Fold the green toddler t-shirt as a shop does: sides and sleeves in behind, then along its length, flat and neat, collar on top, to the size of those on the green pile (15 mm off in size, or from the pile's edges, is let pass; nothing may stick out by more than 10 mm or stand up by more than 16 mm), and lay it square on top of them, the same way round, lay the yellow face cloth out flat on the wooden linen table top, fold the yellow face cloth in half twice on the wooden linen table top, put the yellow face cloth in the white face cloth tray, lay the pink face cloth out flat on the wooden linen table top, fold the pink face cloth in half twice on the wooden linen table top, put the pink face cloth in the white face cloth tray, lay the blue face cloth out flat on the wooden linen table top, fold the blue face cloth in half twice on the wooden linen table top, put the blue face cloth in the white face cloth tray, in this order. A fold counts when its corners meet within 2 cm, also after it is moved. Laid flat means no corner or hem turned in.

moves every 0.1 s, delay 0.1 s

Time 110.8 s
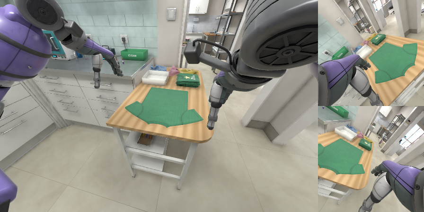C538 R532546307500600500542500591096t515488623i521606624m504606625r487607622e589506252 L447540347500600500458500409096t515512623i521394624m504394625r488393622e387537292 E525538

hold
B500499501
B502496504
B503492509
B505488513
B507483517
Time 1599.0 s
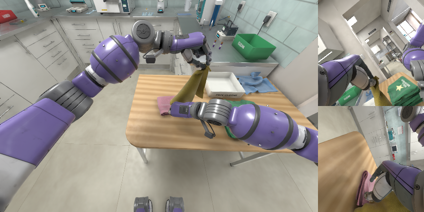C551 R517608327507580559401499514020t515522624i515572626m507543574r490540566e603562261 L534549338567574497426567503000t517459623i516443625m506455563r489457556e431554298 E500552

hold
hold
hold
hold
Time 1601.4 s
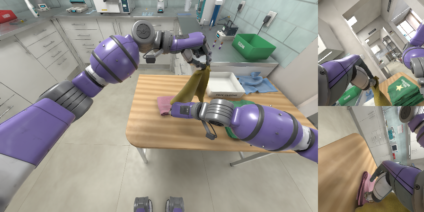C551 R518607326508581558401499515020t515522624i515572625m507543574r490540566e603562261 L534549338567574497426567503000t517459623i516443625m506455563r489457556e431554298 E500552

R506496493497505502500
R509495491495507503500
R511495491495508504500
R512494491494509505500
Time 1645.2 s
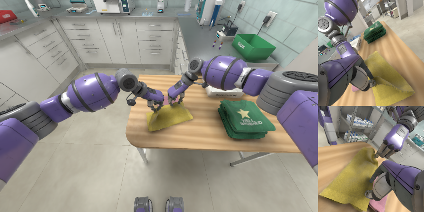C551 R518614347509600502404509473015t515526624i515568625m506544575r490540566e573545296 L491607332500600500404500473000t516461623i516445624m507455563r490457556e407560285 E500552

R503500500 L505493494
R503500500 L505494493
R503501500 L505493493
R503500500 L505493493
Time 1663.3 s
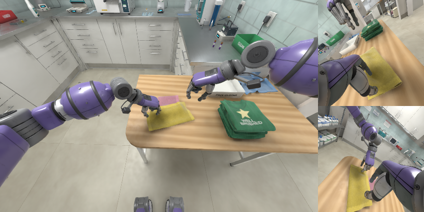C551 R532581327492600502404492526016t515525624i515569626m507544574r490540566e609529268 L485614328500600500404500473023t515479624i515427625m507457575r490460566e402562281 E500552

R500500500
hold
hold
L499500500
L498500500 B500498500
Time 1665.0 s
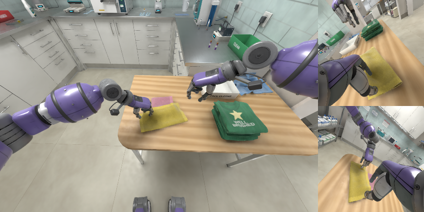C551 R532581326492600502404491527016t515525624i515569626m507544574r490540566e609529267 L474614326500600500404500473023t515479624i515427625m507457575r490460566e394560274 E500552

L484500497 B503484500
L484500497 B503484500
L483500497 B503483500
L483500496 B503482500
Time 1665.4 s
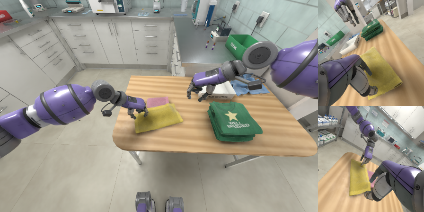C551 R533581326492600502404491527016t515525624i515569626m507544574r490540566e609529267 L468614325500600500404500473023t515479624i515427625m507457575r490460566e390559271 E500552

L483500496 B504482500
L483500497 B504483500
L482501497 B504483500
L483501497 B503483501
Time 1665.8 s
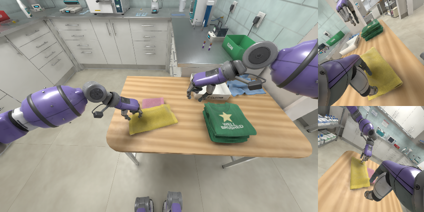C551 R532581326492600502404491527016t515525624i515569626m507544574r490540566e608529267 L461614324500600500404500473023t515479624i515427625m507457575r490460566e386557267 E500552

L483500496 B503482501
L483499497e491491492 B503482500
L484500497 B503483500
L485500498 B503484500
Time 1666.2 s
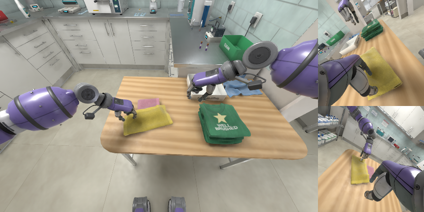C551 R532581326492600502404491527016t515525624i515569626m507544574r490540566e608529267 L454614322500600500404500473023t515479624i515427625m507457575r490460566e382555264 E500552

L484501497 B503485500
L486500497 B503486500
L486500497 B503486500
L488500498 B503487500
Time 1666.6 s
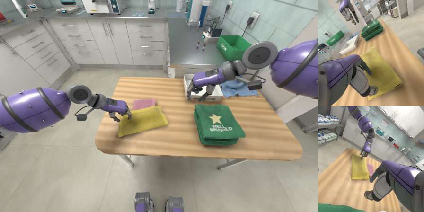C551 R533581326492600502404491527016t515525624i515569626m507544574r490540566e609529267 L448614321500600500404500473023t515479624i515427625m507457575r490460566e380552260 E500552

L489500498 B502488500
L490500498 B502489500
L490500498 B502491500
L492500499 B502492500
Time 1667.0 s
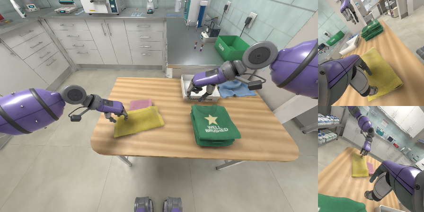C551 R532581326492600502404491527016t515525624i515569626m507544574r490540566e609529267 L444614320500600500404500473023t515479624i515427625m507457575r490460566e378551258 E500552

L493500499 B501493501
L494500499 B501494501
L495500498 B501495500
hold
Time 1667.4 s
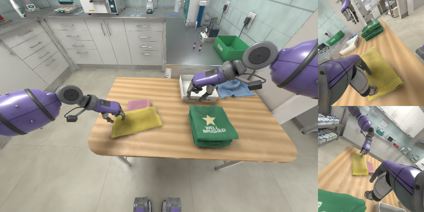C551 R532581326492600502404491527016t515525624i515569626m507544574r490540566e609529267 L441614320500600500404500473023t515479624i515427625m507457575r490460566e377550256 E500552

L499501500
hold
hold
hold
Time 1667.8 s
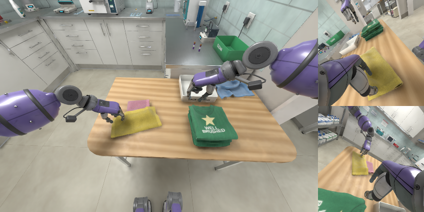C551 R533581326492600502404491527016t515525624i515569626m507544574r490540566e609529267 L441614320500600500404500473023t515479624i515427625m507457575r490460566e378550256 E500552

hold
L499502500t501501500
L499504499
L499505499t500501500
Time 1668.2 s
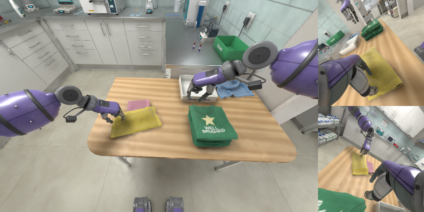C551 R532581326492600502404491527016t515525624i515569626m507544574r490540566e609529267 L441615319500600500404500473023t515480624i515427625m507457575r490460566e378550256 E500552

L499505499t500501500i500499500
L498505499
L498505499
L499505499
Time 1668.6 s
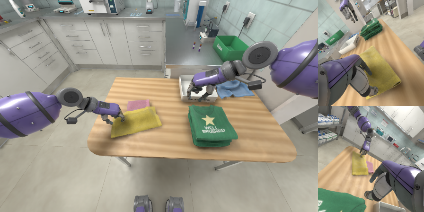C551 R532581326492600502404491527016t515525624i515569626m507544574r490540566e609529267 L440617319500600500404500473024t515480624i515426625m507457575r490460566e378551256 E500552

L500504500
L500504500
L500504500
L500504500
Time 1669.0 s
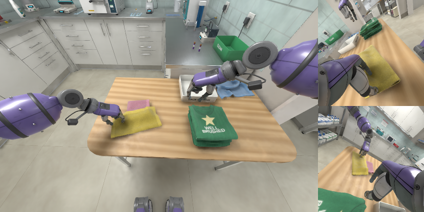C551 R532581326492600502404491527016t515525624i515569626m507544574r490540566e609529267 L440619319500600500404500473024t515480624i515426625m507457575r490460566e378552256 E500552

L500504500
hold
hold
hold
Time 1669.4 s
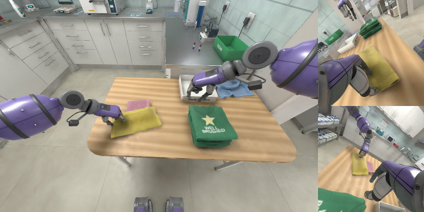C551 R532581326492600502404491527016t515525624i515569626m507544574r490540566e609529267 L440620319500600500404500473025t515480624i515426625m507457575r490460566e378552256 E500552

L500500500
L500501500
L500502500
hold
L500501500
L500501500
L500502500
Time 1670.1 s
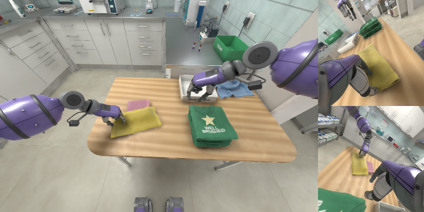C551 R532581326492600502404491527016t515525624i515569626m507544574r490540566e609529267 L440620319500600500404500473025t515480624i515426625m507457575r490460566e378552256 E500552

hold
L501501500t500497500i500503500m499500499
L501502500t501492499i501508499m500500498r500500498
L502502500t501487498i502513498m500500497r500500497
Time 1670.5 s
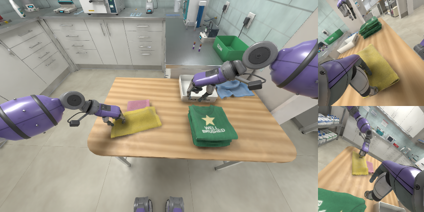C551 R532581326492600502404491527016t515525624i515569626m507544574r490540566e609529267 L440621319500600500404500473023t515479624i515427625m506457574r490460566e378553256 E500552

L502502501t501483496i502517496m500500497r500500497
L502501501t500486496i501514496m500500497r500500497
L502501501t500491498i500508498m500500497r500500497
Lt500496500m500500497r500500497
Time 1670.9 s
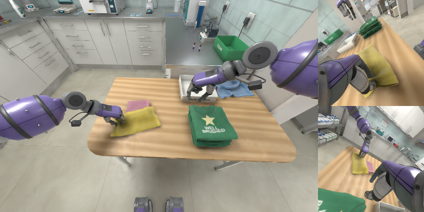C551 R532581326492600502404491527016t515525624i515569626m507544574r490540566e609529267 L441621319500600500404500473000t515463621i517442622m506457570r490460562e379553256 E500552

L502501501t501499501i500502501m500500497r500500497
L502502501t501497500i501504500m500500497r500499497
L502502501t500499500i500502500m500500497r500499497
L502502500m500500497
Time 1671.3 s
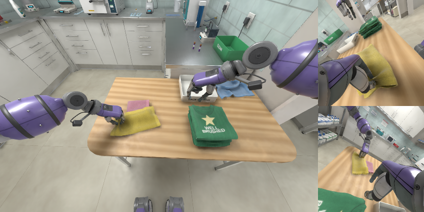C551 R532581326492600502404491527016t515525624i515569626m507544574r490540566e609529267 L442621320500600500404500473000t515463622i517444623m507457566r490459558e379554257 E500552

L503502500t500500501i499499501m500499498r500499499
Lt501496500i500502500
L503501501t501494499i501504499m500499499r500499499
L503502501t501489497i501508497
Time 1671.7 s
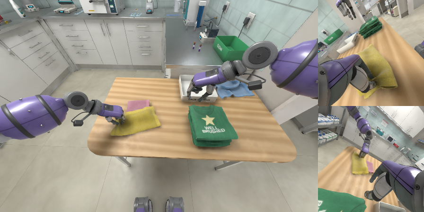C551 R532581326492600502404491527016t515525624i515569626m507544574r490540566e609529267 L443621320500600500404500473000t515464623i517444624m507456564r490458557e379554257 E500552

L503502501t501490497
L503502500t501488496i501510496r500499500
L503502500
L503502500t502488496i502511496
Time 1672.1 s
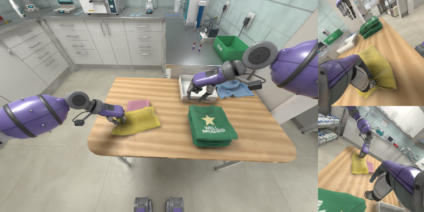C551 R532581326492600502404491527016t515525624i515569626m507544574r490540566e609529267 L443621320500600500404500473000t515462623i516445623m507455563r490457556e380554258 E500552

L502502501
L502502501
L503502500
L503502500
